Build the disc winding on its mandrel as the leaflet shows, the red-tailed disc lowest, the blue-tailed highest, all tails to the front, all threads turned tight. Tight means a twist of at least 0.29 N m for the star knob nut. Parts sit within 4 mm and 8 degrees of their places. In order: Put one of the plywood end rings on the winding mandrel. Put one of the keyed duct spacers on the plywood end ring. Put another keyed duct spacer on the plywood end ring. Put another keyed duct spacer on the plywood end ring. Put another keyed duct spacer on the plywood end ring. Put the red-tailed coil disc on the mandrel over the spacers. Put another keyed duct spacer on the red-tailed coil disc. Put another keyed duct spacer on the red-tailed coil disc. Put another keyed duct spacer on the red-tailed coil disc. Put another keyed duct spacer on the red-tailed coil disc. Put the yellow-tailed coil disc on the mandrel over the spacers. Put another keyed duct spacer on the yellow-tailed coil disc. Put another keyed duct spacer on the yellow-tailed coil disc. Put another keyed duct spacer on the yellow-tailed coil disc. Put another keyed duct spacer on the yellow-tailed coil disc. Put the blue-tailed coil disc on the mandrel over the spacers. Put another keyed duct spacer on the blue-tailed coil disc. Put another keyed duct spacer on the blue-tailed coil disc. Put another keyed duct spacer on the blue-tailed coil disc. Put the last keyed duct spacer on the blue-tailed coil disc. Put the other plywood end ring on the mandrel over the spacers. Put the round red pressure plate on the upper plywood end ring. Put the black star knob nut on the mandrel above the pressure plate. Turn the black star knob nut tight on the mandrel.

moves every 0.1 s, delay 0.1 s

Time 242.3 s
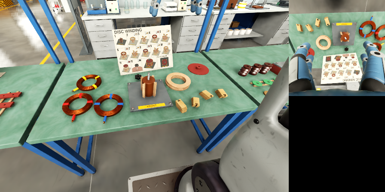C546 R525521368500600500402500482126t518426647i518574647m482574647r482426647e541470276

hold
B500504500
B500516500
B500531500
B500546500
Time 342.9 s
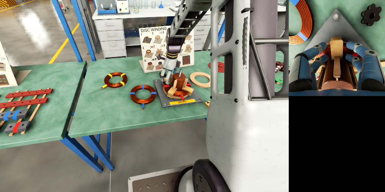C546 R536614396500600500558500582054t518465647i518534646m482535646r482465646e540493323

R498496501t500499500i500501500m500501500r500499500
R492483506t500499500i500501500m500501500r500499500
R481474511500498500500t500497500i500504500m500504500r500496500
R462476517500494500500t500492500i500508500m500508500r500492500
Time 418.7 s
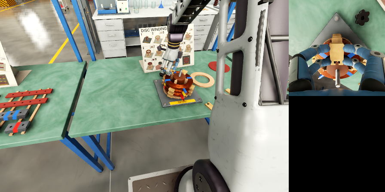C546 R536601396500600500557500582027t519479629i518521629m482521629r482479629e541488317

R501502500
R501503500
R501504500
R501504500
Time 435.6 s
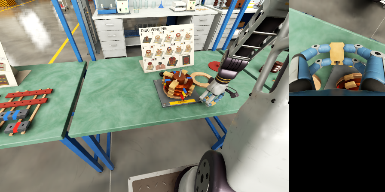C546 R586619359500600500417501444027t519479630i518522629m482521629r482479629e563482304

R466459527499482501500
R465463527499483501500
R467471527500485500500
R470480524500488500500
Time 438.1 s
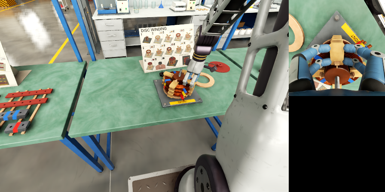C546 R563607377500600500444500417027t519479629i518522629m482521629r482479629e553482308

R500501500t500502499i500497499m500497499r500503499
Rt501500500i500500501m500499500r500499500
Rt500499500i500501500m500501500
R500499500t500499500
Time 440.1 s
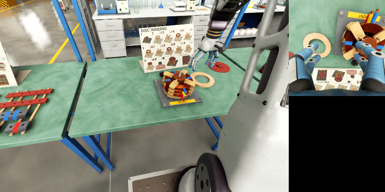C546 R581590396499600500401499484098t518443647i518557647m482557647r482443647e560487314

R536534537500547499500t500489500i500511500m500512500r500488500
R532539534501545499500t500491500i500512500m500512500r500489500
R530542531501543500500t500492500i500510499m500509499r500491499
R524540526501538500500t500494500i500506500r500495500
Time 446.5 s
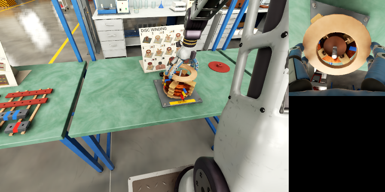C546 R550597386499600500593500537126t519417641i518585639m482585640r482416640e547482308

Ri501443509m501442509r501556509
Ri501443509m501443509r501556509
Rt498539509i502443509m502443509r502556509
R500499500i502442509m502443509r502556509
R499500501i502442509m502443509r502556509
R498501501i502442509m502443509r502556509
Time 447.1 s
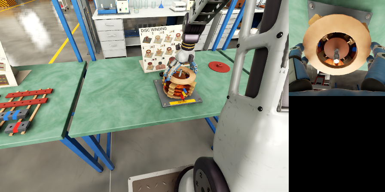C546 R550598386500600500594500534126t519417641i518585639m482585640r482416640e547483309

R498502501i502443509m502443509r502556509
R499502500i502443509m502443509r502556509
R500504500i502442509m502443509r502556509
R500506500i502442509m502443509r502556509
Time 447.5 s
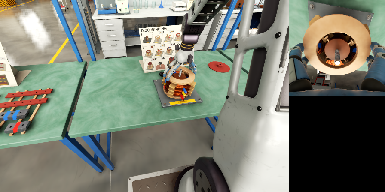C546 R549599387500600500594500534126t519417641i518585639m482585640r482416640e546483310

R500507500i502442509m502443509r502556509
R500506499i502442509m502443509r502556509
R500504500i502442509m502443509r502556509
Ri502442509m502443509r502556509
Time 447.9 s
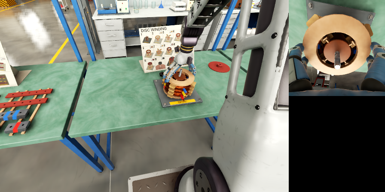C546 R549602386500600500594500534126t519417641i518585639m482585640r482416640e547484311

Ri502442509m502443509r502556509
Ri502442509m502443509r502556509
R500500500t498529509i502457511m502457511r502542511
Rt499510504i500486506m500486506r500514506
Rt500500499i500501500m500501500r500499500
Rt500500499
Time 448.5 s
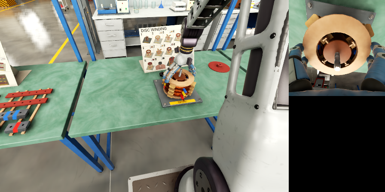C546 R549603387500600500594500534126t519415640i518587639m482586639r482414639e547484311

Rt500499500i500500499m500500499r500500499
R500499500t500499500i500500499m500500499r500500499
Rt500497499i500502498m500502498r500498498
R500498500t500493494i500507495m500507495r500492495
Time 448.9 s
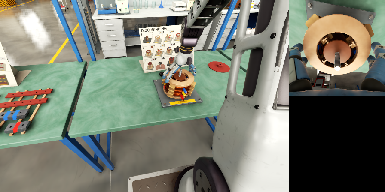C546 R549602387500600500594500534126t519413639i518588637m482588638r482413638e547484311

R500497500t500491492i500511493m500510493r500489493
R500492500i500509495m500508495
R500489500t500497498i500504498m500504498r500496498
R500490499i500500501m500501500r500501500
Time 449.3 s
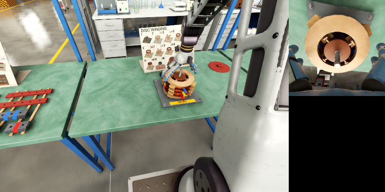C546 R549599387500600500594500534126t519405631i518598631m482596632r482403632e546483309

Ri500497502
hold
Rm500499500
R500497501t499503502i500501499r500502501
R500483501t499506505i500497501m500496502r500505504
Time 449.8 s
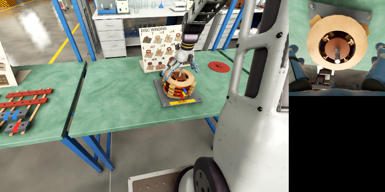C546 R549598386500600500594500534126t519405632i518595633m482595633r482407634e546483309

R501467500t500509507i500493504m500493505r500508506
R501458499t500511508i500490507m500490507r500511508
R500461500t500511508i500489508m500489508r500512508
R500475500t500511507i500488508m500489507r500512508
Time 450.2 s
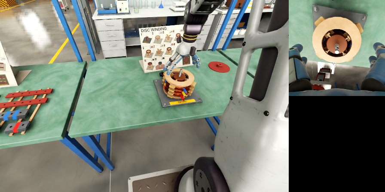C546 R550585386500600500594500534126t518416640i518588638m482588638r482415640e546479302

R500490500t500510505i500488507m500489507r500512505
Rt500509503i500488505m500488505r500512503
Rt500507501i500488503m500488503r500512501
Rt500505500i500490502m500488502r500511500
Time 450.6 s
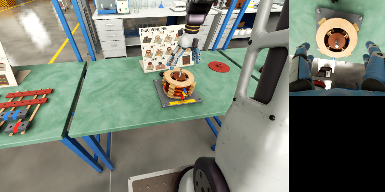C546 R550581386500600500594500534126t518428647i518574646m482575646r482430647e546479301

Rt500503500i500490501m500490501r500511500 B500499500
Rt500504500i500490500m500491500r500511500 B500493500
Rt500506500i500489500m500490500r500511500 B500483500
Rt500508500i500489500m500489500r500511500 B500470500
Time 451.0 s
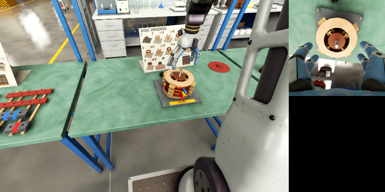C546 R550581386500600500594500534111t518434647i518561647m482561647r482444647e548479301

Rt500510500i500489500m500489500r500511500 B500459500
Rt500509500i500489500m500489500r500511500 B500449500
Rt500509500i500489500m500489500r500504500 B500441500
Rt500509500i500496500m500491500r500504500 B500435500
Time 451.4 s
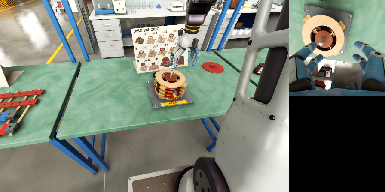C546 R550581386500600500594500534087t518445647i518548647m482548647r482457647e550479302

Rt500509500i500495500m500496500 B500431501
Rt500509500i500496500m500497500 B500431501
Rt500501499i500493499m500494499r500506499 B500433500
Rt500512499i500477496m500476496r500524496 B499437500
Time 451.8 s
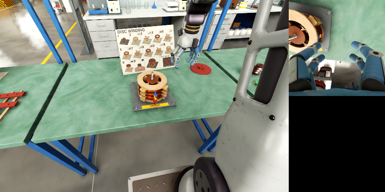C546 R550581386500600500594500534070t518456647i518542647m482542647r482459647e550479302

Rt500500499i500499500m500499500r500500499 B499443500
Rt500503500m500505501r500494501 B500452500
B500463500
Rm500506500 B500474500
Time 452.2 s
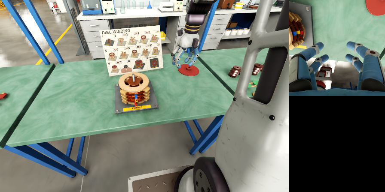C546 R549581386499600500594501534062t518459646i518537647m482537647r482463646e548479301

Ri500502500 B500486500
hold
hold
hold
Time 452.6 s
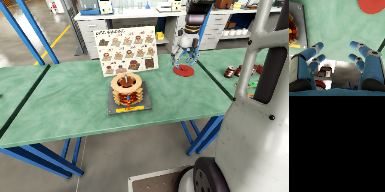C546 R549581386499600500594500534064t518460646i518540647m482540647r482460647e546479301

R500500500
hold
hold
R505499511
R511501524
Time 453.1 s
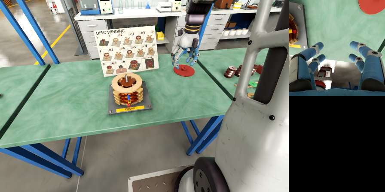C546 R550581388500600500594500534064t518460646i518540647m482540647r482460647e546479302

R518513538
R521525546
R523534551
R523534551
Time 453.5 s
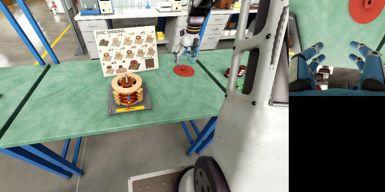C546 R558589405499600499594501534064t518460646i518540647m482540647r482460647e550490319

R524535551
R524535551
R523535551
R522533550
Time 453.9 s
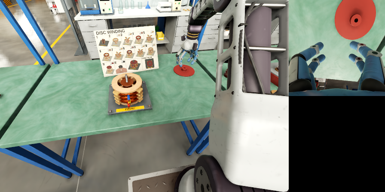C546 R568603426499600499594501534064t518460646i518540647m482540647r482460647e556510339

R520531545
R517527538
R513524529
R509520520
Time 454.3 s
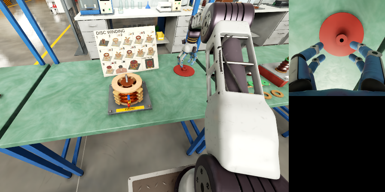C546 R575614442499600499594501535064t518460646i518540647m482540647r482460647e560533351

R505512510
hold
hold
hold
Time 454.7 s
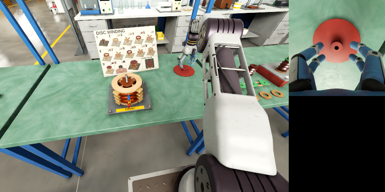C546 R576617445500600500594500535064t518460646i518540647m482540647r482460647e561538353

hold
hold
R499500501
hold
R499500500
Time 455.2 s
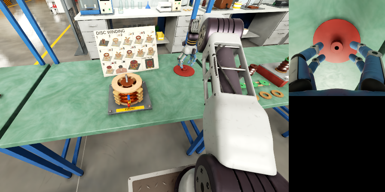C546 R576617445500600500594500535064t518460646i518540647m482540647r482460647e561538353

hold
hold
hold
R500509499t500504500i500496500m500496500r500503500
R501519499t500507500i500495500m500493500r500507500
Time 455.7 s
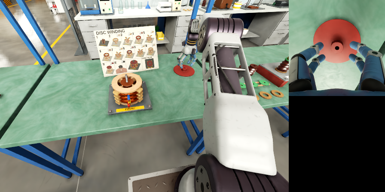C546 R576618445500600500594500535063t518460646i518540647m482540646r482460647e561538353

R501522499t500505500i500495500m500494500r500510500
R500517499t500505500i500495500m500495500r500505500
R500509499t500505500i500495500m500495500r500505500
Rt500501500i500499500m500499500r500501500
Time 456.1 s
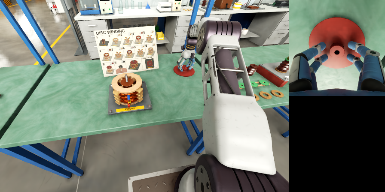C546 R576625444500600500594500534050t518468646i518534647m482533647r482467647e561540354

Rt500507499i500488498m500488498r500513497
Rt500501500i500498500m500499500r500502500
Rt500504499i500494499m500495499r500506499
Rt500500501i500501501m500501501r500499501
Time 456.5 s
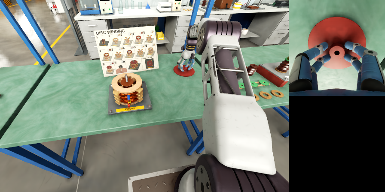C546 R576625444500600500594500534040t518472646i518527646m482528646r482474646e561540354

Rt500504501i500496501m500496501r500504501
Rr500504501
Rt500505500i500495500m500495500r500505500
Rt500506500i500494500m500494500r500506500
Rt500506500i500494500m500494500r500506500
